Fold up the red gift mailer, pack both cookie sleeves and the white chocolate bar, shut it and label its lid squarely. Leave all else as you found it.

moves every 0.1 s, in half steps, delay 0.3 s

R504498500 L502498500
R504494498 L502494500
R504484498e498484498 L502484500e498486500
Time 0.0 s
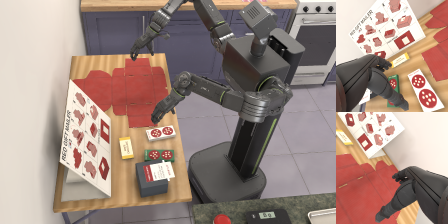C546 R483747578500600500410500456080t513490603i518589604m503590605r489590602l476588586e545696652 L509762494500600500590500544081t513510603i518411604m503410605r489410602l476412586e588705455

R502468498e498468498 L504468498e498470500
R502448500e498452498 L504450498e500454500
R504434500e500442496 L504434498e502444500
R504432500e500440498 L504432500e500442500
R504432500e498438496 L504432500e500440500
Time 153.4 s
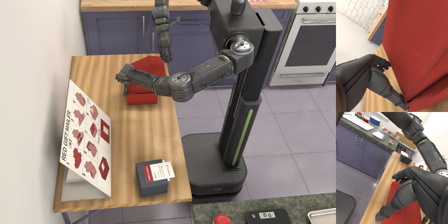C546 R517748585524597499502498400080t513490603i517588605m503589605r490590602l477587586e514688679 L460784561483599499515502401081t513511603i518411604m503410605r489410602l476412586e526721496

hold
R504504500
hold
hold
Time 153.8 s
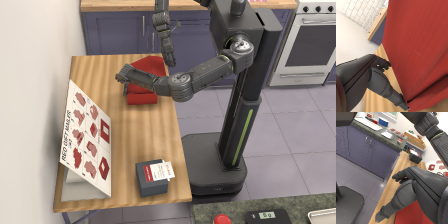C546 R521757588528596503508501400080t513490603i517588605m503589605r490590602l477587586e513693679 L460784561483599499515502401081t513511603i518411604m503410605r489410602l476412586e526721496

R511522493499500512500 L504498500
R522546484497500524500 L506498501500498500500
R528570479496500534500 L508498499
R531580477496498538500e474496445 L508498499500496502500
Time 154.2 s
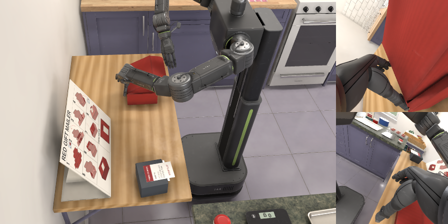C546 R521758588528596503508501400080t513490603i517588605m503589605r490590602l477587586e513693679 L460784561483599499515502401081t513511603i518411604m503410605r489410602l476412586e526721496

R518572480494498536500
R504560484495498532500
R487540491495500524500 L504500500500500500500
R479522494496500516500
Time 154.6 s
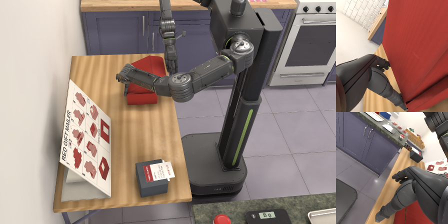C546 R524768585511599502508501400080t513490603i517588605m503589605r490590602l477587586e510690673 L461784561483598499517502401081t513511603i518411604m503410605r489410602l476412586e527721495

R474512495497500514500
R472506495499500512500 L504498500
R466502496499500512500
R460500496499500510500
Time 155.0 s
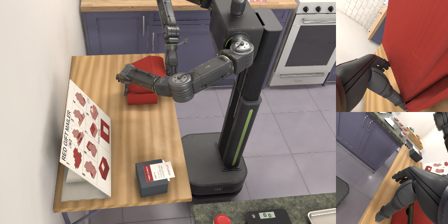C546 R522775583500600500508500400080t513490603i517588605m503589605r490590602l477587586e508696671 L461784561483598499517502401081t512511603i518411604m503410605r489410602l476412586e527721495

R454500495499500508500l497502499
R452502493499500506500
R450502495499500506500l496502499 Lt502500500
R449502492499502506500e496480479
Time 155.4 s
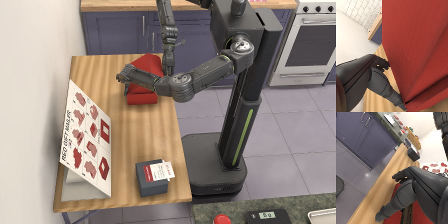C546 R516775582494600499509500400080t513490603i517588605m503589605r490590602l479587586e508696671 L461784561483598499517502401081t512510603i517411604m503410605r489410602l476412586e527721495

R446502494499502508500 Lt503500500
R447504492499502510500l496501500
R449502492499500510500e495502489
R452502495499500508500e496512498 Li501499500
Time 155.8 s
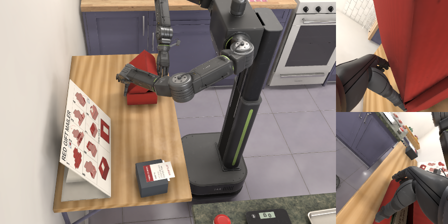C546 R509775581490599498509499400080t513490603i517588605m503589605r490590602l477588585e508694669 L461784561483598499517502401081t511511603i517411604m503410605r489410602l476412586e527721495

R454502495499502508500
R458500496l498500500 Lt503499500
R470500497
R486500499 Lt504499500i502499500
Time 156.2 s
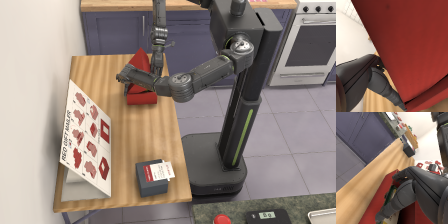C546 R501776580485599498509499400080t513490603i517588605m503589605r490590602l476589585e507694668 L461784561483598499517502401081t512511603i517411604m503410605r489410602l476412586e527721495

R516498502502500498500l499499501 Lt503499500i502499500
R548496505503500494500l499498501 Lt503500500
R579492510503500490500 Lt502502499i501499500
R599486513501502486500 Lt502503499
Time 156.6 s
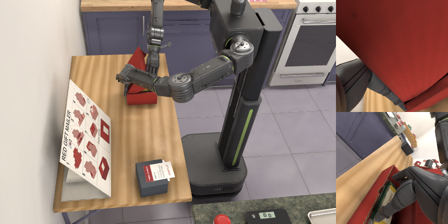C546 R496776580483599497509499400080t513490603i517588605m503589605r490590602l475589585e507694667 L461784561483598499517502401081t513511602i518411604m503410605r489410602l476412586e527721495

R601468511500506482500
R588446505496512481500l501501500 Lt501501499
R553420496494520481500 Li500499500
R515404488490528481500e520454520 Li499500500
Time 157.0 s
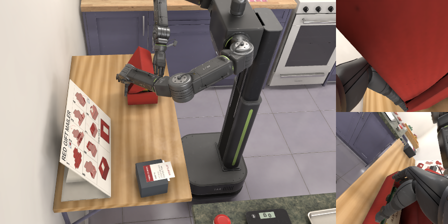C546 R507775581488599499508500400080t513490603i517588605m503589605r490590602l475587586e507696670 L461784561483598499517502401081t515513601i519411604m503410605r489410602l476412586e527721495

R484404480488536481500l501500500 Lt501500500
R465416474486542478500 Lt499500500
R453436469486544478500
R448456464484544478500
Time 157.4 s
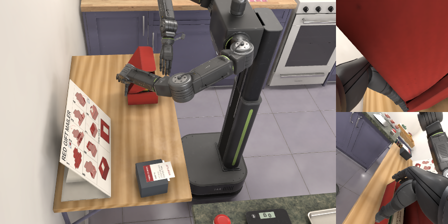C546 R514763581497600496498496400080t513490603i517588605m503589605r490590602l476588586e510693674 L461784561483598499517502401081t514515600i518410604m503410605r489410602l476412586e527721495

R442474462484544480500 Lt499500500
R440486459484546480500
R440492461486546480500
R444494464486542482500
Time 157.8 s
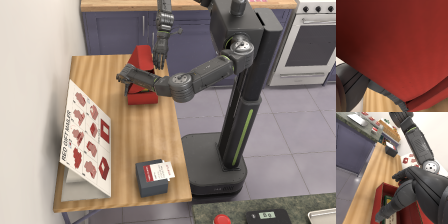C546 R508753576507599488474490404080t513490603i517588605m503589605r490590602l477588586e511689675 L461784561483598499517502401081t513515600i518411604m503410605r489410602l476412586e527721495

R461496474489530487500l498501499
hold
hold
Rl500499501
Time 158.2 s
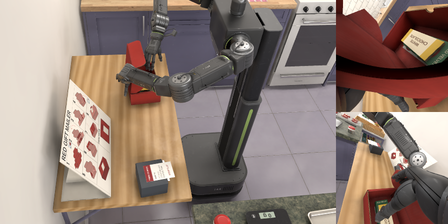C546 R499752569513597479452487413080t513490603i517588605m503589605r490590602l477587586e509693672 L461784561484599499517502401081t512515600i518411604m503410605r489410602l476412586e527721495

hold
hold
Rl500501500 L506496479
L509490455
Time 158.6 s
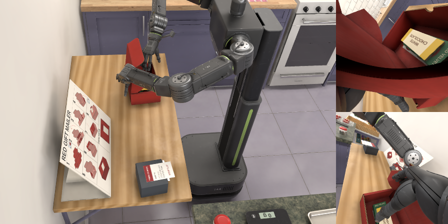C546 R497752568514596476447487416080t513490603i517588605m503589605r490590602l476588586e508694671 L461784561483599499517502401081t512515600i518411604m503410605r489410602l476412586e527721495

L514478427504496500500
L517464413508492499500t500498502
R516498504e502494502 L519444414517486496500t500497503
R529496509 L520430422523480492500
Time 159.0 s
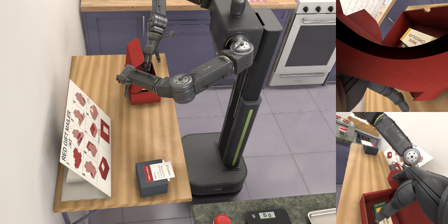C546 R497752568514596476447487416080t513490603i517588605m503589605r490590602l476587586e508695671 L461784557483599499517502401081t512515600i518411604m503410605r489410602l476412586e528721493

R541494514 L521418434529476489500t500498501
R546494519500502502500 L524414442534472487500
R548492521 L527418455536472488500e553484451
R550490521500502504500 L528426465536470488500
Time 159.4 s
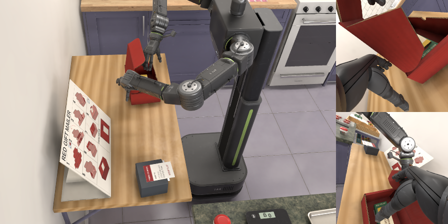C546 R499752569514596476447487416080t513490603i517588605m503589605r490590602l476587586e509694672 L464776545485599506524510403081t513511603i518411604m503410605r489410602l476412586e535719484

R550486523499502506500 L531434477536470488500
R548482525501502508500 L532440485537468488500
R543478527501502510500 L533446491537468488500
R541476529501502512500 L535450496537468488500
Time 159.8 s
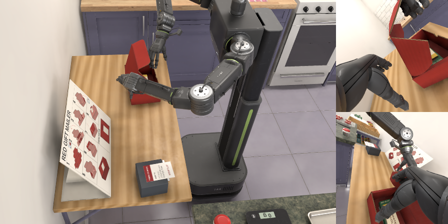C546 R506750572512596476447486417080t513490603i517588605m503589605r490590602l476587586e510695675 L468764538489597522539525412081t513511603i518411604m503410605r489410602l476412586e544717475

R537474528500504514500 L534454500537470488500
R533474528500504514500 L532458501536472488500
R522478520501504512500 L524470501525480493500
L516482502515488496500
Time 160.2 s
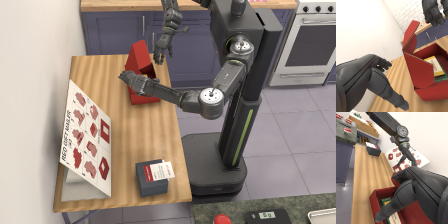C546 R512747575507597476446483417080t513490603i517588605m503589605r490590602l476587586e512695679 L473755537489592539555538426081t513511603i518411604m503410605r489410602l476412586e553716469

hold
hold
hold
hold
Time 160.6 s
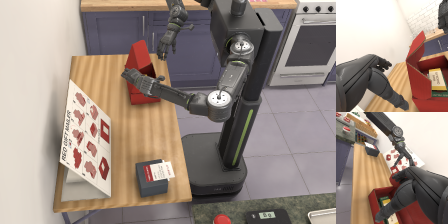C546 R515744578500597476446480418080t513490603i517588605m503589605r490590602l476587586e514694682 L476751537488586549564544437081t513511603i518411604m503410605r489410602l476412586e560716466

hold
hold
R504500502
R504500502
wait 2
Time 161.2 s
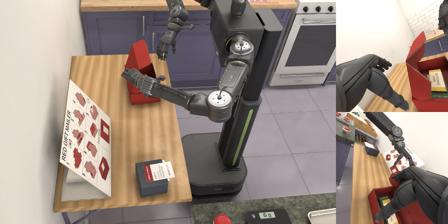C546 R515744578500597476446480418080t513490603i517588605m503589605r490590602l476587586e514693682 L476751537488586550565544438081t513511603i518411604m503410605r489410602l476412586e560716466

R494474501504502500500e504470496
R482448502508504501500e513442493
R462428500512506501500
R440422496516508502500
R418436491518508502500
R401456489518510502500
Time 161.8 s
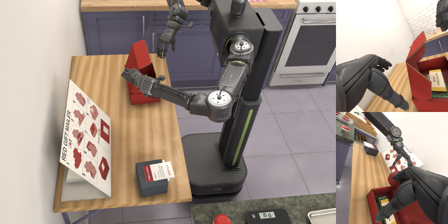C546 R513740579500598478445482418080t513490603i517588605m503589605r490590602l476587586e515690681 L476751538488586550565544438081t513511603i518411604m503410605r489410602l476412586e560716466

R389474488518510502500
R382488489518510502500e481484452
R382500489518510502500
R387512488516508504500
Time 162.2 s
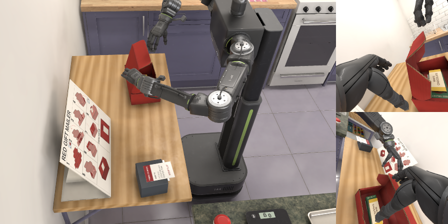C546 R501731577498599487442489420080t513490603i517588605m503589605r490590602l476587586e516681678 L476750537488586550565544438081t513511603i518411604m503410605r489410602l476412586e560716466

R407530488512506503500
R431548491
R466552498504502504500
R494550503499502506500
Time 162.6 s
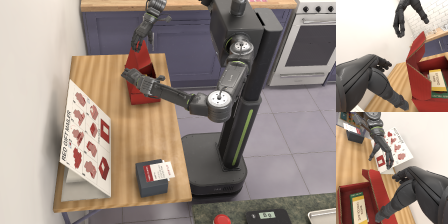C546 R483731576498600497438496422080t513490603i517588605m503589605r490590602l476587586e513679670 L476751537488586550565544438081t513511603i518411604m503410605r489410602l476412586e560716466

R513542507499502508500
R519536508e498510504
R517534506499500510500e498510504
R514536503497500510500e496512502
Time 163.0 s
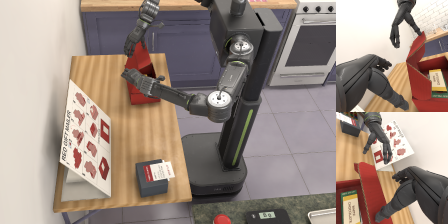C546 R476739575496600499437497422080t513490603i517588605m503589605r490590602l476587586e510683666 L476751537488586550565544438081t513511603i518411604m503410605r489410602l476412586e560716466

R508536503497500512500
R504534502497500512500
R502526502
hold
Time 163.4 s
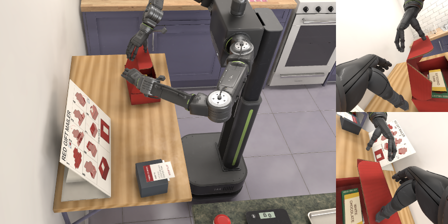C546 R479744575491600498437493423080t512490603i517588605m503589605r490590602l476587586e509685667 L476751537488586550565544438081t513511603i518411604m503410605r489410602l476412586e560716466

Rt501499500
hold
hold
hold
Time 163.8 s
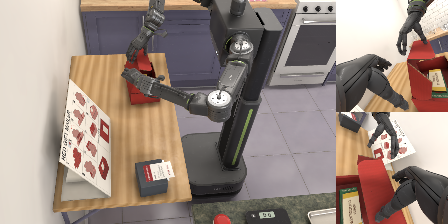C546 R478748575487599497437490423080t512490603i517588605m503589605r490590602l476587586e509687667 L476751537488586550565544438081t513511603i518411604m503410605r489410602l476412586e560716466

R502502502497500506500t500506502i500494501m500494500r500494500l500495503
R502506504497500510500t500512502i500489501m500488500r500489500l500491505
R501512506497500512500t500513501i500489500m500488500r500489500l500490505
R499514506497500514500t500512501m500488500r500489500l500490503
R499516506497500514500t500512500i501493499m500488500r500489500l501490501
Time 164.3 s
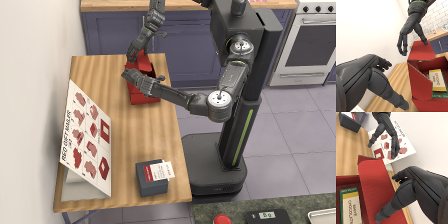C546 R478748575486599497437489423080t512490603i517584606m503586605r490587603l476584588e509687667 L476751537488586550565544438081t513511603i518411604m503410605r489410602l476412586e560716466

R497516506497500514500t500513500i500503500m500495500r500489500l500495500
R497516506497500514500t500513500m500495500r500496500
R497516506497500514500t500503500i500497500m500501500r500497500l499500499
R495516506497500514500t501504501i500491500m500499500l500499500
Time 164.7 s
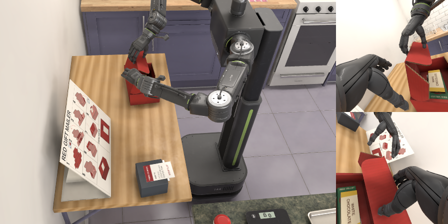C546 R478750576479598496438484423059t513501604i517575605m504570605r490572603l477570593e508690669 L476750537488586550565544438081t513511603i518411604m503410605r489410602l476412586e560716466

R495516506497500514500t501505500i500490500
R493516505497500512500t500508500i500490500m500496500r500498500l500499500
R493514507497498512500r500496500l500497500
R493514507497498514500t500507500i501491500m500496500r500495500l500496500
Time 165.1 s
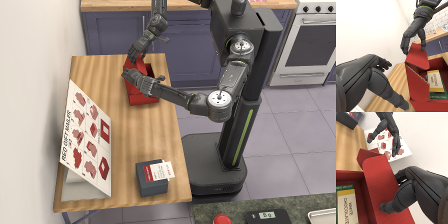C546 R477752576473596494440478423052t513507605i517575605m504569605r490568603l477569592e508693670 L476751537488586550565544438081t513511603i518411604m503410605r489410602l476412586e560716466

R493512507497500514500t500507500i501491500m500496500r500495500l500495500
R493512507497500514500t500507499i500491499m500496499l500496500
R493510505497500512500t500507499i500491500m500496500r500497500l500497500
R495508506i500491500r500497500l500497500
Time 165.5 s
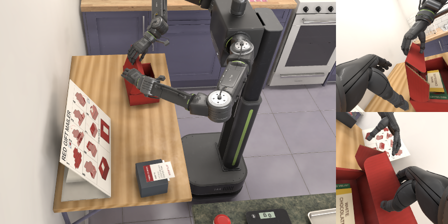C546 R476754577467594492442473424044t513511605i517571605m504565605r490564603l477566592e508697671 L476751537488586550565544438081t513511603i518411604m503410605r489410602l476412586e560716466

R498506504499500506500t499502500i500493500
Rt499500500i500495500
Rt498499500i500496500m500501500
Rt498498500i501497500
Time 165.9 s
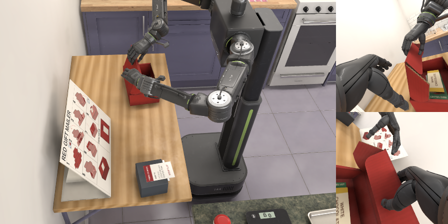C546 R474755577461592491443469424036t514515604i517568605m504561605r490560603l477561592e508700672 L476751537488586550565544438081t513511603i518411604m503410605r489410602l476412586e560716466

Rt498498500
Rt498498500i501498500
hold
hold
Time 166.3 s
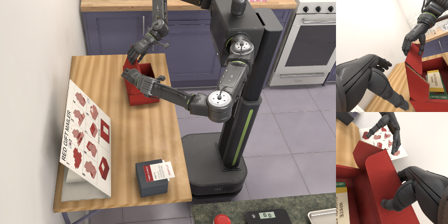C546 R474755577460591491443468424038t514514604i517567606m504562605r490559603l477561592e508701672 L476751537488586550565544438081t513511603i518411604m503410605r489410602l476412586e560716466

Rt499499500
R504498500500498498500t499500500i500499500
R506494499501496494500t500501500i500499500e500484496
R509488495501496492500t500499500i500501500m500501500r500501500l500501500e501472494
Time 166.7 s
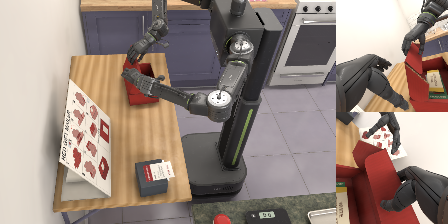C546 R474755577460591491443468424040t514512604i517568606m504562605r490559603l477561592e508701672 L476751537488586550565544438081t513511603i518411604m503410605r489410602l476412586e560716466

R511484495503496488500t500499500i500502500m500502500r500502500l500502500e501468492
R513480495503498488500t499498500i500502500m500503500r500503500l500503500e501470492
R515478496503500488500t499499500i500502500m500504500r500504500l500504500e501472492
R512478497503500486500t499494500i501506500m500511500r500511500l500511500e503468494
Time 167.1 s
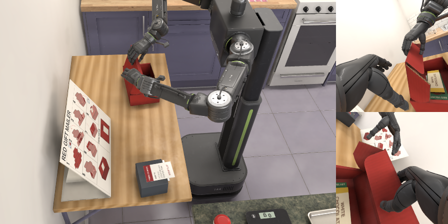C546 R475755577463592491443470424043t514510604i517569606m504562605r490559603l477561592e508699672 L476751538488586550565544438081t513511603i518411604m503410605r489410602l476412586e560716466

R510478497504500484500t498489500i501512500m500516500r500516500l500515499
R508478499504500482500t498483499i501515499m500518500r500518501l500516496
R506476497504500482500t498481496i500510499m500516500r500519499l500512495
R504474496504500482500t499485495i500506499r500513499l500507496
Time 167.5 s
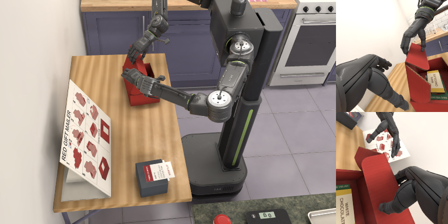C546 R477752576470595493441475423056t514504604i517576606m504570605r490567603l477570592e508694670 L476751537488586550565544438081t513511603i518411604m503410605r489410602l476412586e560716466

R502470496504500482500t500491496
R502460500504498484500t500497498l499505497 L504500500502502502500
R499438506501498488500t500502501i500501500r500501500l499505497e516456504 L510504497506504505500
R493430523495494491500t500506503l499505497e525464529 L515506496507506507500
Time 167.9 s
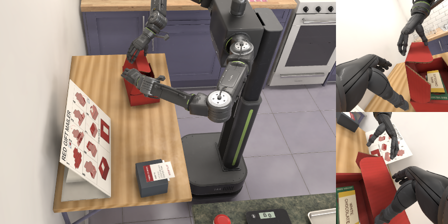C546 R478748576479598495439483422080t512484601i518589604m503588606r490588602l478582589e509689669 L476751537488586550565544438081t513511603i518411604m503410605r489410602l476412586e560716466

R482436552485484492500t500507504e537488566
R471456579475476491500e544520595
R461478598467470490500
R456496606463468490500 L502498504
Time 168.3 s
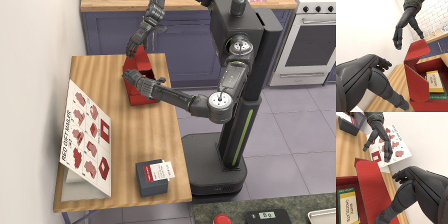C546 R477740577485599495440487421080t512485602i518589604m503589606r490590602l477585587e511683669 L477751537488585552562547438081t513511603i518411604m503410605r489410602l476412586e561717466

R452504608463468492500
R453510606463468492500
R455514604463468492500
R457528598463468492500
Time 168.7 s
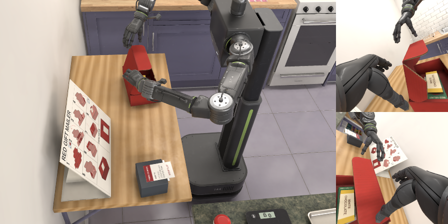C546 R472736590493597478451477416080t512490603i518589604m503589606r490590602l477585587e517688684 L478751537487584553561548438081t513511603i518411604m503410605r489410602l476412586e562718466

R459550586463468492500
R464568569465470492500
R473576547472476495500
R483566526480484498500
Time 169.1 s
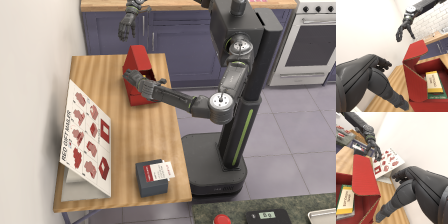C546 R465739605503591460464464414080t512490603i518589604m503589606r490590602l477585587e523705694 L478751537487584553561548438081t513511603i518411604m503410605r489410602l476412586e562718465

R493544511
hold
R502508500498498500500
hold
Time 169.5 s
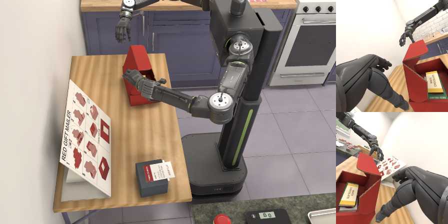C546 R460750612512584448473452417080t512490603i518589604m503589606r490590602l477585587e522718693 L477751537487584553561548438081t513511603i518411604m503410605r489410602l476412586e562718465

hold
hold
R514504465500492504500e488524481 L505504533499504506500
R525508432499484508500 L505510563499508508500
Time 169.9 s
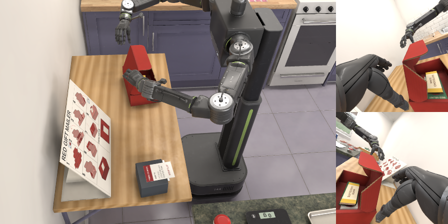C546 R460751612512584447474451417080t512490603i518589604m503589606r490590602l477585587e522720693 L478751537487584553561548438081t513511603i518411604m503410605r489410602l476412586e562718465

R532508411499482508500 L501510585499508508500
R528506410 L493506586
R522502422 L488502577e447494526
R521500432 L487498569
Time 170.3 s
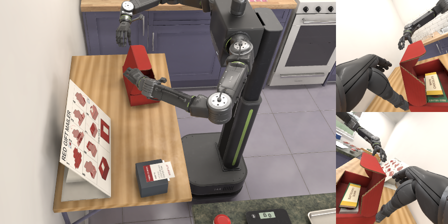C546 R462752607513584447479450416080t512490603i518589604m503589606r490590602l477585587e521722691 L478752542486584553559550436081t513511603i518411604m503410605r489410602l476412586e561719466

R518498446 L490498557
R517496458 L493498546
R511498471t501502501 L497498530500500502500
R508498483t502503502 Lt501496502
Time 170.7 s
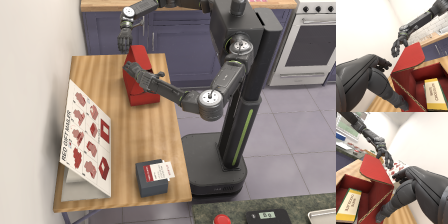C546 R465753595514584448483450415080t512488602i518589604m503589606r490590602l477585587e517725686 L476753553486584553557550435081t512512603i518411604m503410605r489410602l476412586e553719470

Rt502505502 L501498508
Lt502494502
Rt502507502 Lt502493503
Rt503507502 Lt502493503
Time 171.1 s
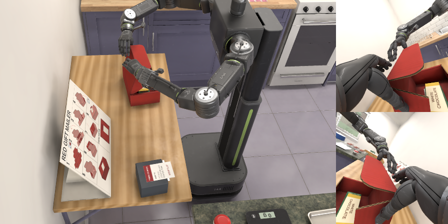C546 R466753590514584448483450415080t512486602i518589604m503589606r490590602l477585587e516725684 L475753558486584553557550435081t512515602i518411604m503410605r489410602l476412586e549718472

Rt503507503 Lt502493503
Lt502492503
R506500501500498502500t503507503 L506500503500502502500
R520508504497490506500 L519508508499510506500
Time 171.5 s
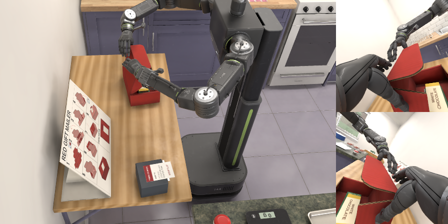C546 R467753590514584447483450415080t512488602i518589604m503589606r490590602l477585587e516725684 L475753558486584553557550435081t512512603i518411604m503410605r489410602l476412586e549718472

R535516508495482512500 L535516512499518512500
R547524511490476515500t503507502e515522512 L547524515500524516500
R551528511488474515500e517530510 L551528515502528520500
R551532511486472515500t502506502e517532508 L551532513504528521500
